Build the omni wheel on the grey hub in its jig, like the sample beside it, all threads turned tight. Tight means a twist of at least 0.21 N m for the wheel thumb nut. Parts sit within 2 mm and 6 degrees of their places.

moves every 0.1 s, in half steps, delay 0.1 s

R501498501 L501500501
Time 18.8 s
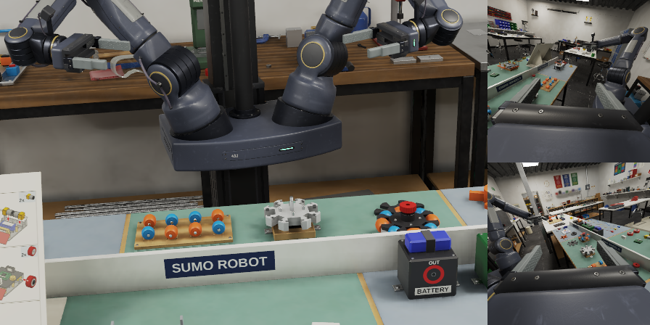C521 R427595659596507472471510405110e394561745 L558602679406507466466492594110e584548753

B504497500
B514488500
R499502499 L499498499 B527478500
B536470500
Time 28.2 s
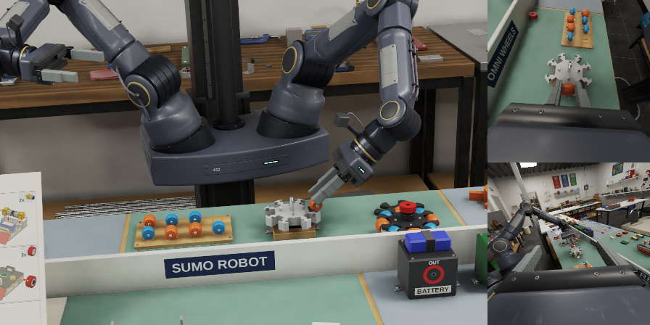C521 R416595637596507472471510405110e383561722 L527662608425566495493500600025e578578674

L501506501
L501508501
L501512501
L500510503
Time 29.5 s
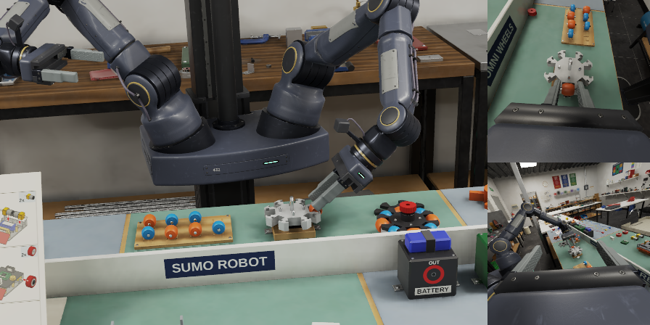C521 R416595637596507472471510405110e383561722 L527665608425566495493500600030e578579673

L500482503
L490472501
L466470500
L435476497499500501503
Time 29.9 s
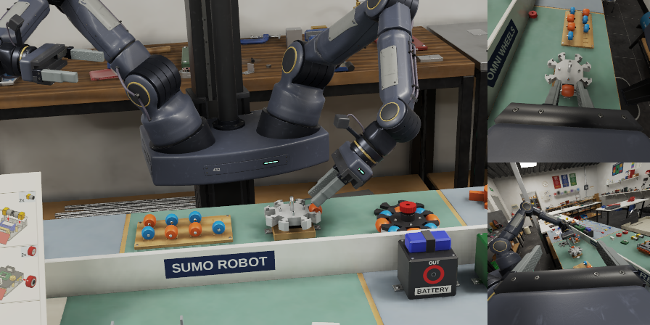C521 R416595637596507472471510405110e383561722 L526662608425566495493500600030e577577674

L401486494500500503500
L380494492500500503500
L366500492500500503500
L366506492
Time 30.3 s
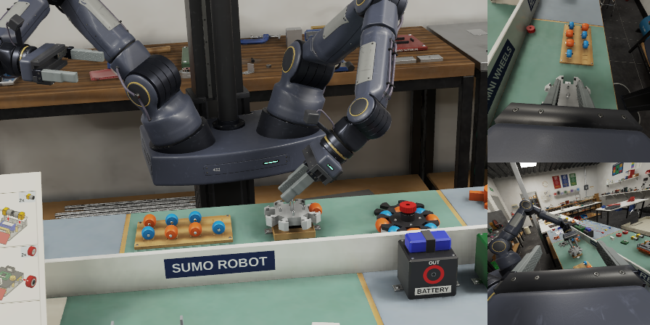C521 R416595637596507472471510405110e383561722 L505659606424565495493500600033e567576669

L366512492499500504500
L374516492
L391520492
L411522495
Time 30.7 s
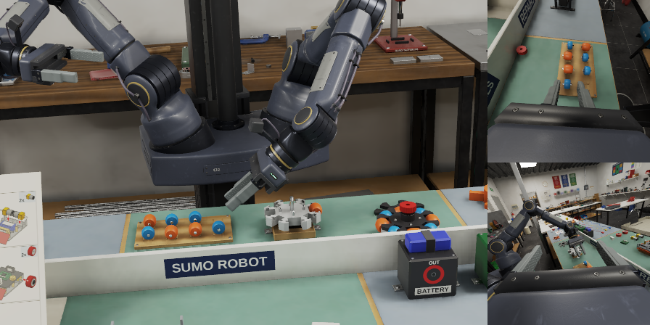C521 R416595637596507472471510405110e383561722 L478662604423564495493500600033e554580661

L441524497499498501500
L467520498
L486512500
hold
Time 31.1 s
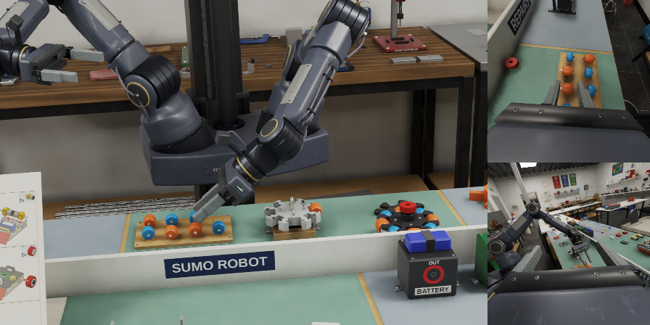C521 R416595637596507472471510405110e383561723 L466667603423564494493500600033e549584657

hold
hold
L500508500500502500500
L497516500
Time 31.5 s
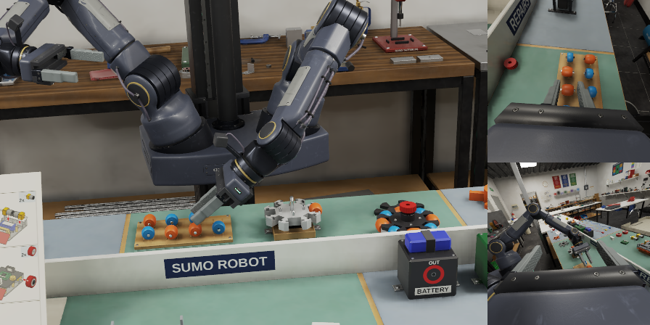C521 R416595637596507472471510405110e383561722 L466668603423564494493500600033e549584657

L496518501
L496512501500500500495
L499506501
L500502503
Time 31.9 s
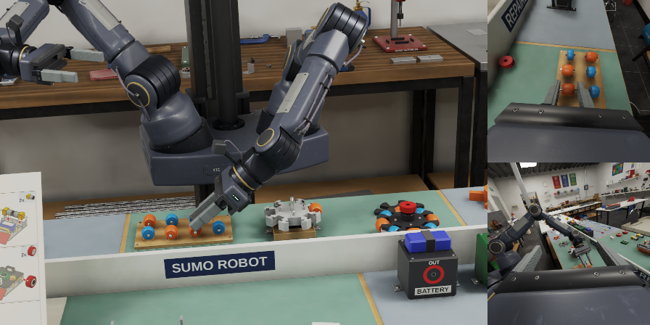C521 R416595637596507472471510405110e383561723 L465671603423564495494500600033e548587656

hold
L500500503499500501495
hold
L501500501500500500495
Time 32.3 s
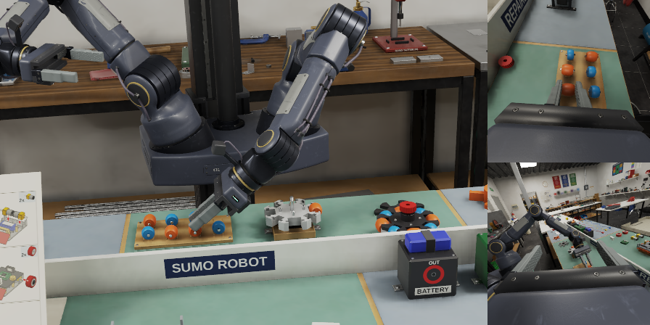C521 R416595637596507472471510405110e383561723 L465671603423563495494500600025e548587656

hold
L501500501500500500495
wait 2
L501490501
L504480501
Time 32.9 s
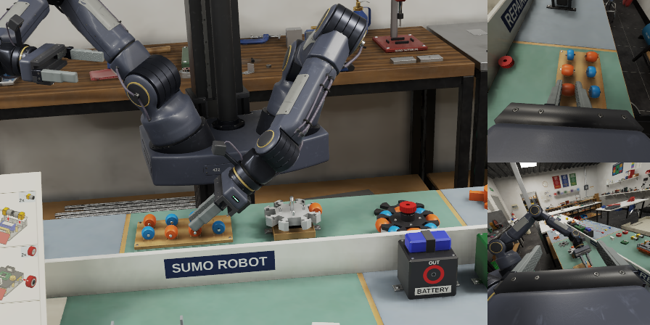C521 R416595637596507472471510405110e383561722 L465671603423563495494500600025e548587656

L518462504
L538454507
L571450509501500499500
L595456511e556466537
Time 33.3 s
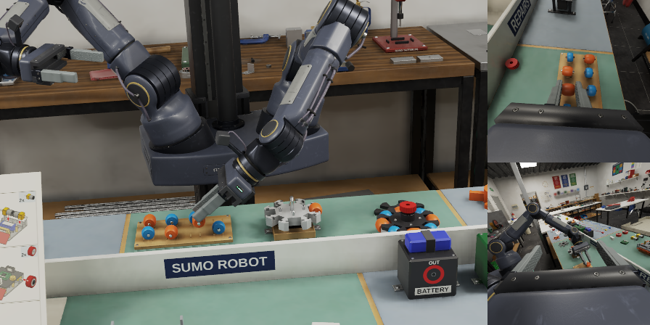C521 R416595637596507472471510405110e383561722 L468665603423563495493500600025e550582659

L612462511500500497500e563472539
L614474514
L605488512500502497500
L586502511
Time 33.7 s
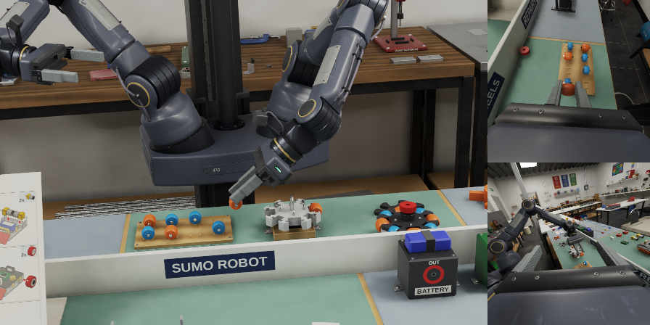C521 R416595637596507472471510405110e383561722 L489658605424565495493500600025e562576667

L557514506
L532522504
L514520503
L506512503
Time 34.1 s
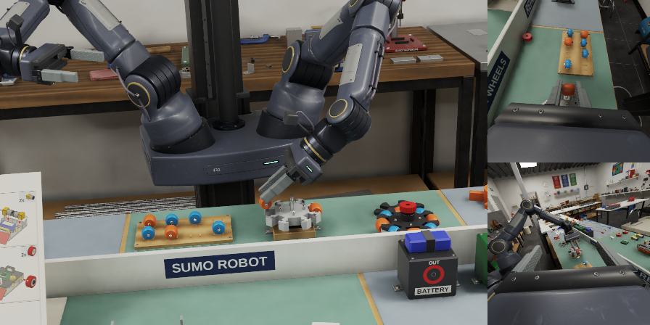C521 R416595637596507472471510405110e383561722 L502660606424565496494500600025e568576669

L500504503
hold
L501500501
hold
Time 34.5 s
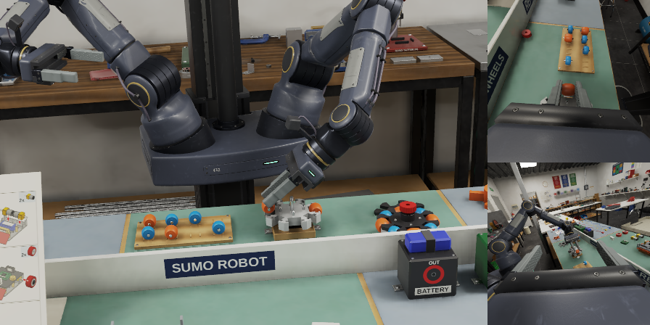C521 R416595637596507472471510405110e383561722 L503662606424565495494500600025e569577668

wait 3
L500502503
L500504503
L500504503
hold
L500502503
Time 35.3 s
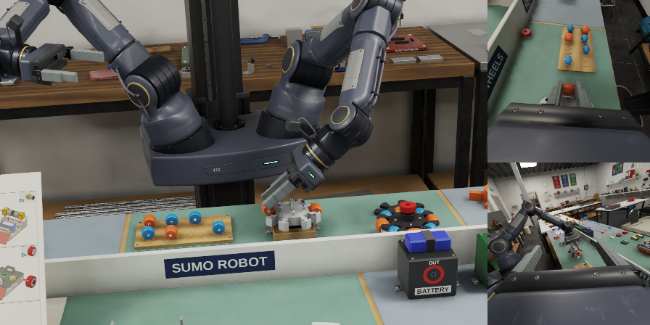C521 R416595637596507472471510405110e383561722 L503663606424565495494500600025e569578668

L500504503
L501506501
L501508501
L503510503
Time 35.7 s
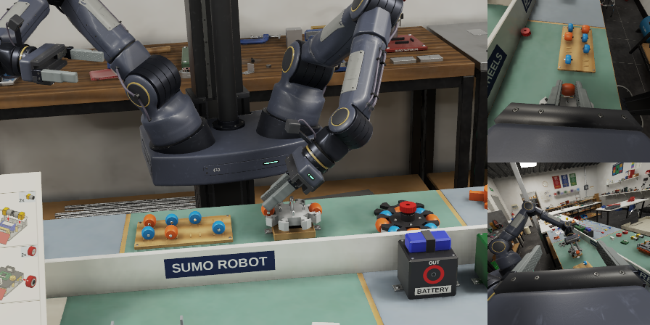C521 R416595637596507472471510405110e383561722 L502664606424565495494500600025e569579667

L501508504
L500504503
hold
L501498501
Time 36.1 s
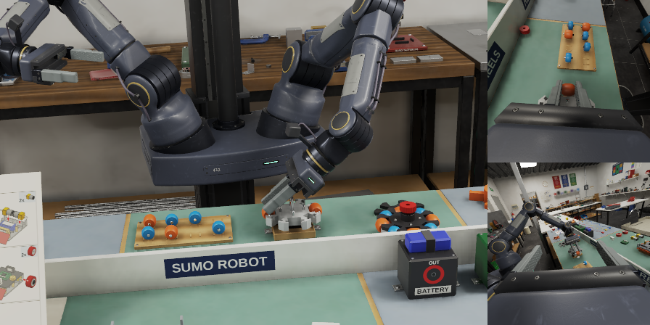C521 R416595637596507472471510405110e383561722 L502666606424565496494500600025e569580667

hold
L501498501499500499510
L501498501500500500505
L501498501500500500500
hold
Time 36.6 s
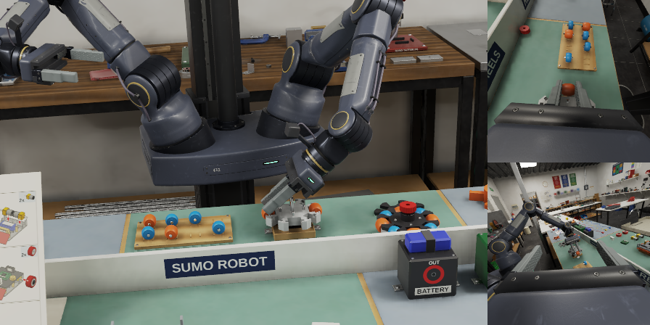C521 R416595637596507472471510405110e383561722 L502665606425566495494500600025e569579667

L501492504
L501478504
L490470507
L469470511
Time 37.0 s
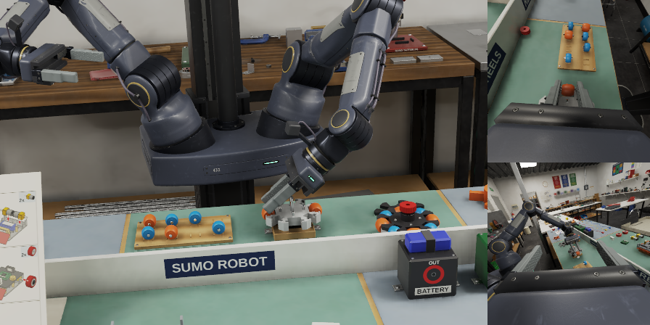C521 R416595637596507472471510405110e383561722 L502663606425566495494500600030e568577668

L440480519500500500495
L414490529
L398500533
L392508536500498503500
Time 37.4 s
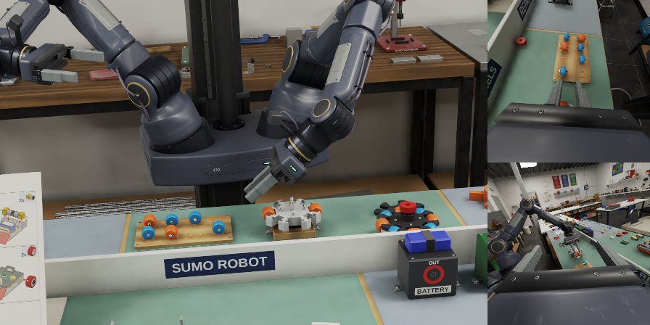C521 R416595637596507472471510405110e383561722 L491660609425566495494500600025e564574668

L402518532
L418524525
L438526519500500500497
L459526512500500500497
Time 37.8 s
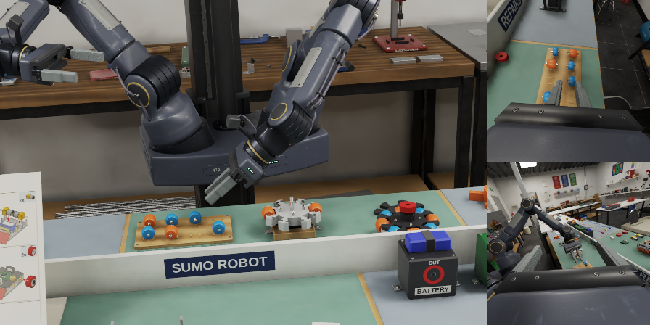C521 R416595637596507472471510405110e383561722 L469664616424565495493500600025e553576663

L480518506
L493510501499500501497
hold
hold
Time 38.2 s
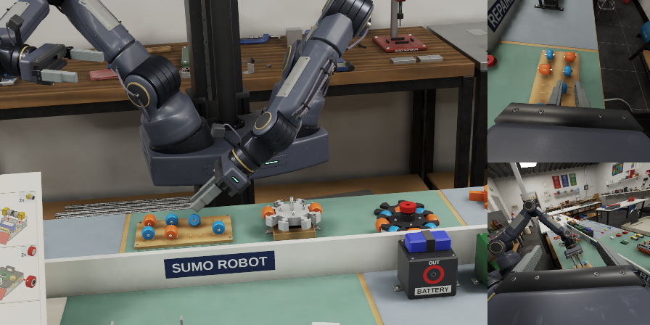C521 R416595637596507472471510405110e383561722 L465668617424565495493500600022e552579661

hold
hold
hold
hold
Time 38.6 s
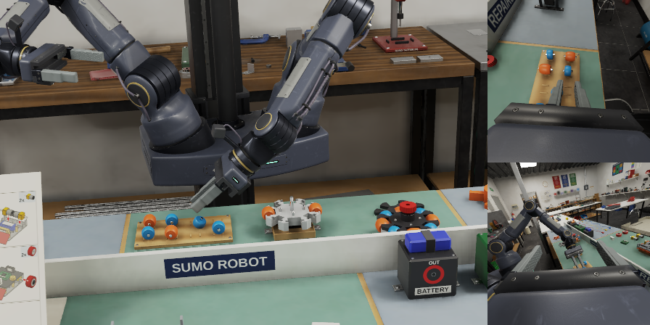C521 R416595637596507472471510405110e383561722 L465668617424565495493500600022e552579661

hold
L503482494500504500500
L504468482500510500500
L506474463499520501500
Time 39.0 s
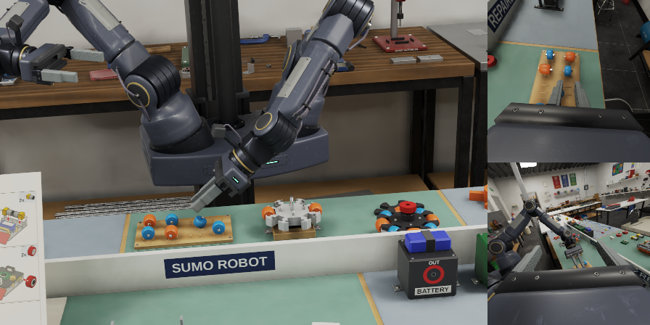C521 R416595637596507472471510405110e383561722 L465665616424565496495500600022e551577662

L505494453500524503500
L500514463500520503500
L493522484500510500500
L494518497
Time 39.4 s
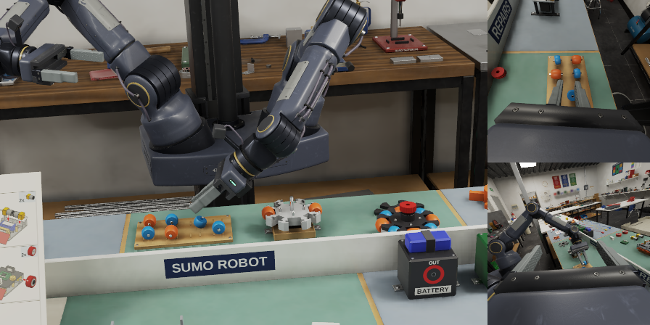C521 R416595637596507472471510405110e383561722 L465665608423564507509500600022e547585657

L499508501
hold
hold
hold
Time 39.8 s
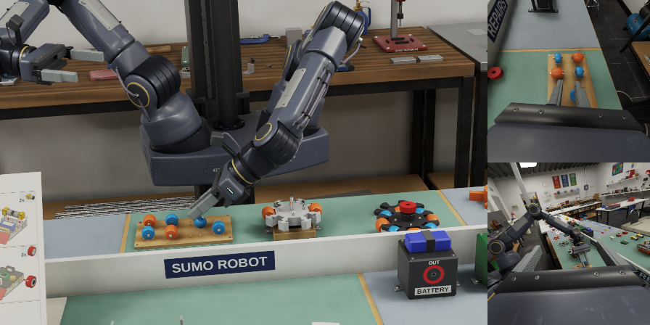C521 R416595637596507472471510405110e383561723 L465667607424564507509500600022e547585656

L500486503499476501500
L497476503499452501500
L496476504500430500500
L496482504500416500500
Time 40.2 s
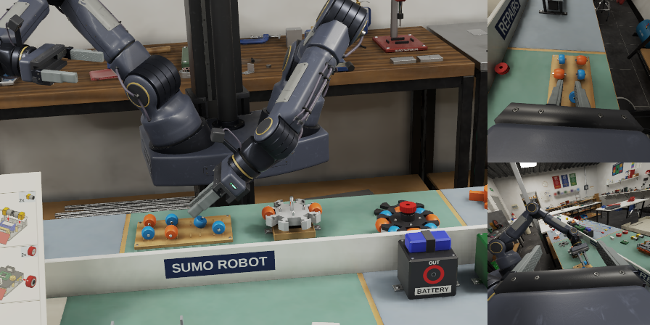C521 R416595637596507472471510405110e383561723 L464665607423564490488500599022e550578661

L501488504500410500500
L508492506501412499500e520506500
L511496506501410499500e490514487
L510496507499408499500e451510481
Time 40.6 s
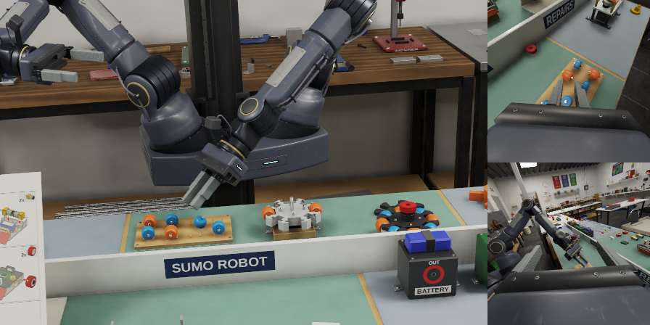C521 R416595637596507472471510405110e383561722 L464663608443564449432499573022e553577663

L511498509499408499500
L513498510499410499500
L514504511499408499500
L514510511499408499500
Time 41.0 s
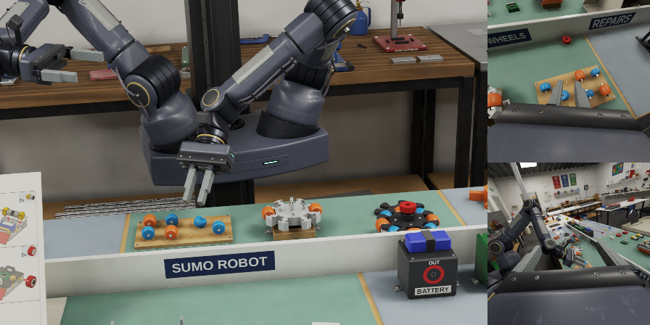C521 R416595637596507472471510405110e383561722 L466663610480565427403499526022e540578660

L513518510499426499500
L511524506499450499500
L508518500499472499500
L504508499
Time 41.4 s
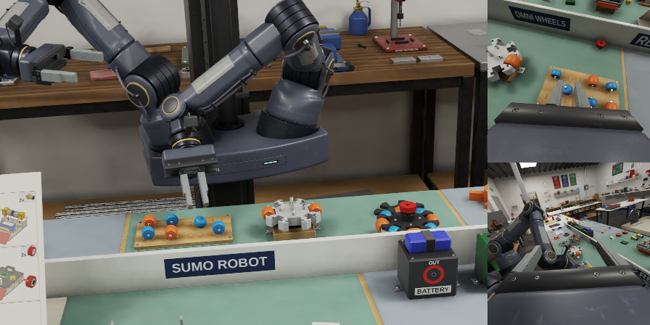C521 R416595637596507472471510405110e383561722 L468666612520565426403500474022e521583658

hold
hold
L499488501510482513513
L494480503521460524500
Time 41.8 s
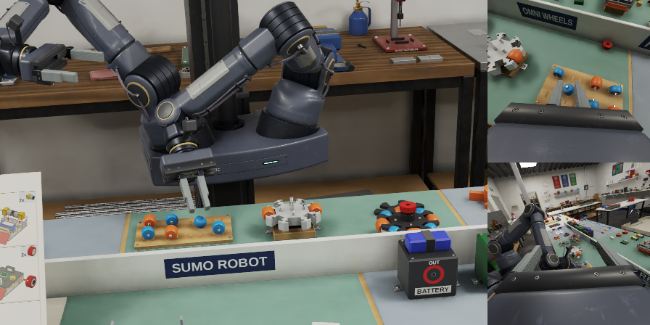C521 R416595637596507472471510405110e383561722 L469667611524565427405500469022e519585658

L493482501527438533500
L491494503529428533500
L490502504531420529500
L491506506530418524500
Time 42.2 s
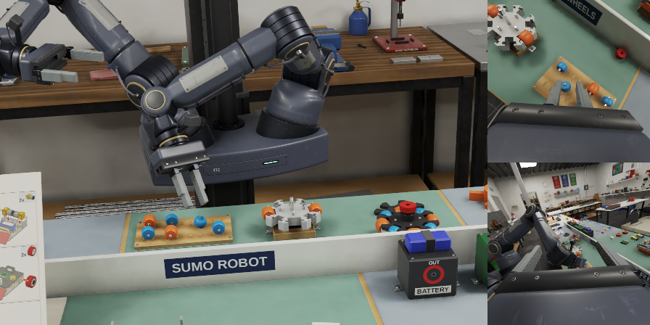C521 R416595637596507472471510405110e383561722 L467665611534583455429491430035e517590656

L496514504524426516500
L503520503517444509500
L503516503510468504500
hold
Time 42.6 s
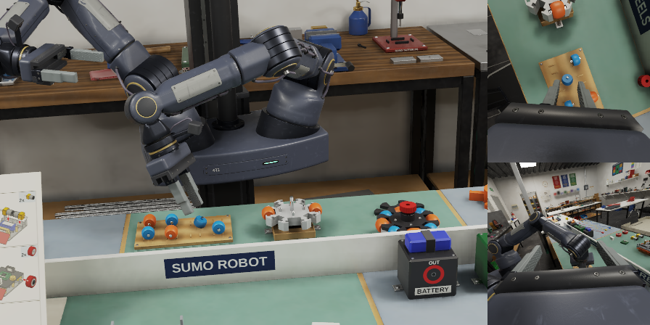C521 R416595637596507472471510405110e383561723 L466668612539591487470499405035e512598654

hold
hold
hold
L501498501500500500500
hold
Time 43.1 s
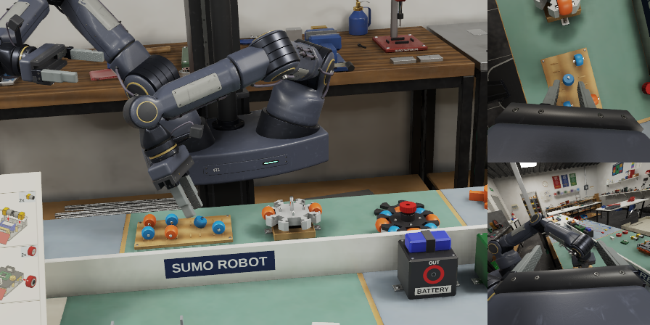C521 R416595637596507472471510405110e383561722 L466669612539591488472500404035e512598654

hold
hold
L506510503
L510518501
L513522502
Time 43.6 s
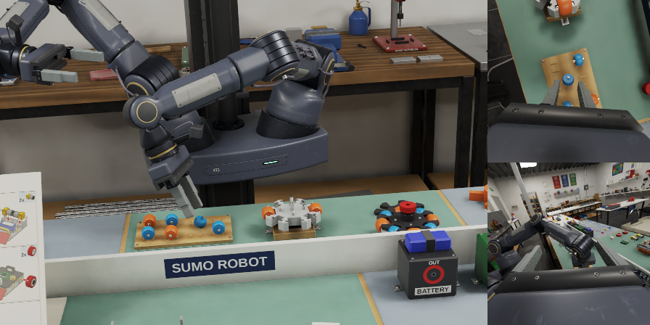C521 R416595637596507472471510405110e383561722 L466669612539591489472500404035e512598654

L510518501
L508518500
L508514500500500500497
L507508501
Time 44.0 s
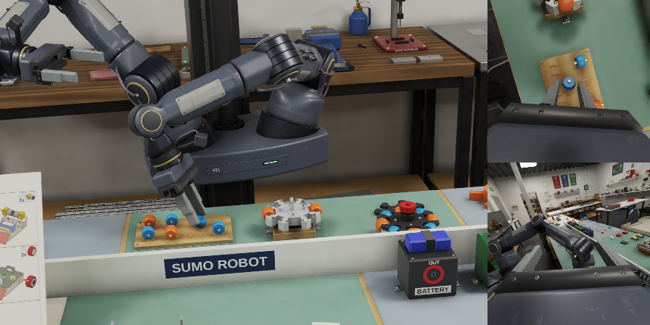C521 R416595637596507472471510405110e383561722 L468674612539591489472500404035e513600653

L504502501
hold
hold
L501498501500500500497
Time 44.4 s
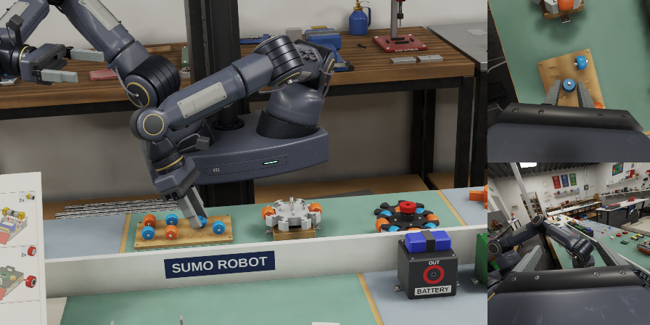C521 R416595637596507472471510405110e383561722 L469675611539591489472500404032e514601652

hold
L501500501500500500497
hold
L503498503500500500497
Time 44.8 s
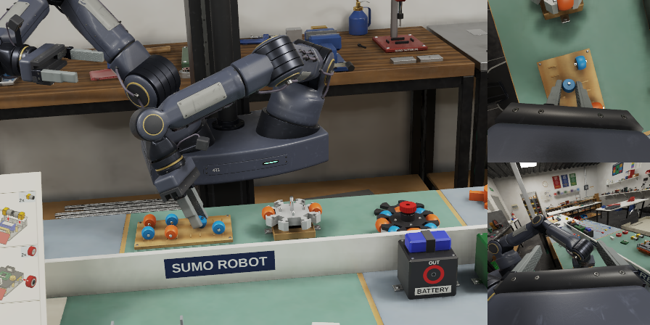C521 R416595637596507472471510405110e383561722 L469675611539591489472500404026e513601652

hold
hold
L500492503
L500484500500500503500
L500476483505500523500
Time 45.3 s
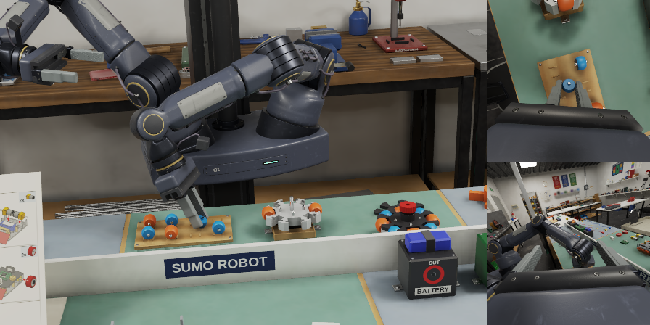C521 R416595637596507472471510405110e383561722 L469674611539591489472501404026e514600653

L502476462512500544500
L502482439519500565500
L499490428522500579500
L499500428522500582500
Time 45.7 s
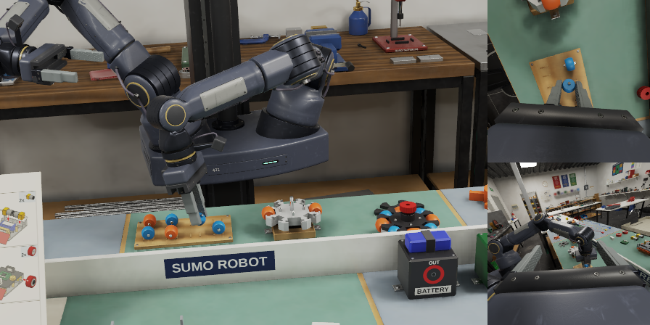C521 R416595637596507472471510405110e383561722 L469670602507600499472501404026e530604649

L501506429521500578500
L500512449517500560500
L500516466511500540500
L499514487504500518500
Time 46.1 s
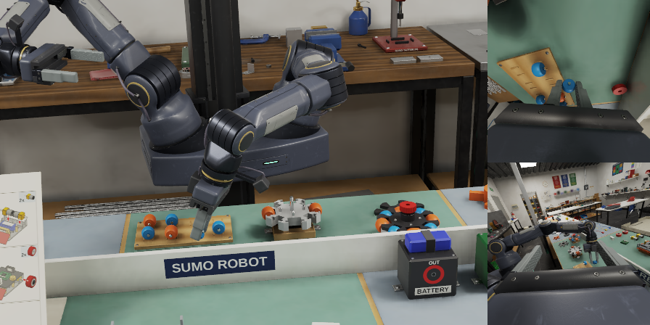C521 R416595637596507472471510405110e383561723 L469672589459591512472500404026e537618646

L500510497
L501504501
L501502501
hold
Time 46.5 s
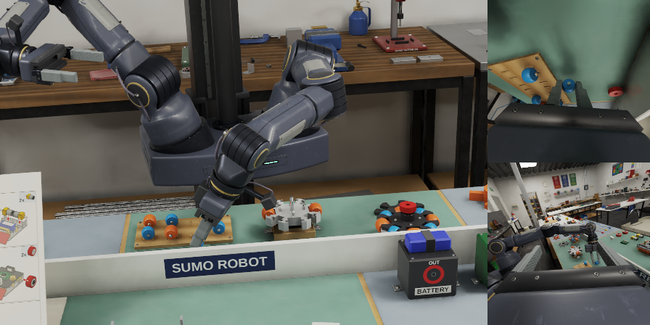C521 R416595637596507472471510405110e383561723 L468674588455588513472500404026e537620646

hold
hold
L503500503
L501504504
L501510504
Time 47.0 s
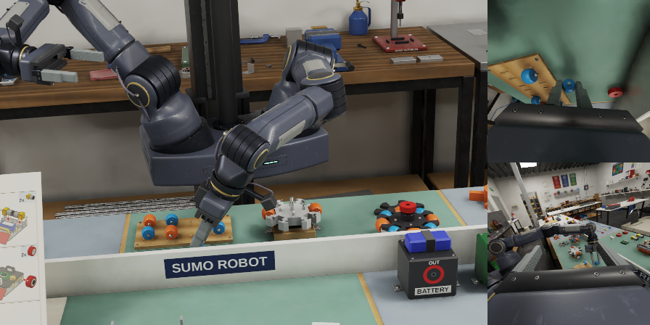C521 R416595637596507472471510405110e383561723 L468675588455588513472500404026e537620646

L501512504
L503510503
L503508503
hold
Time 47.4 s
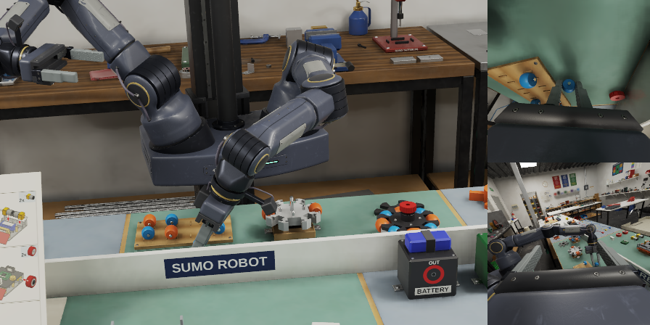C521 R416595637596507472471510405110e383561723 L469677588455588513472500404026e538621646

L501498501
hold
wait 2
L501498504
hold
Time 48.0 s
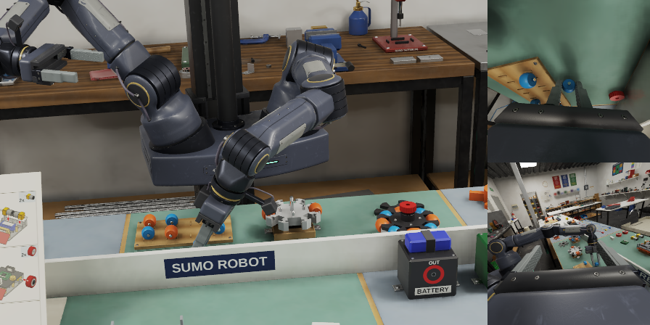C521 R416595637596507472471510405110e383561723 L469677588455588513472500404026e538621646

L500498503500500500509
L501498501
hold
hold
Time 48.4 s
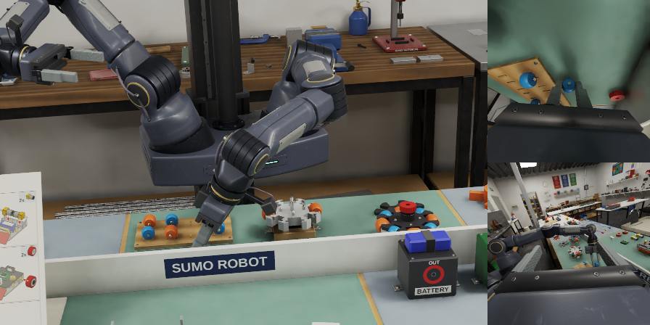C521 R416595637596507472471510405110e383561723 L469677588455589513472500404026e537621646

hold
hold
hold
hold
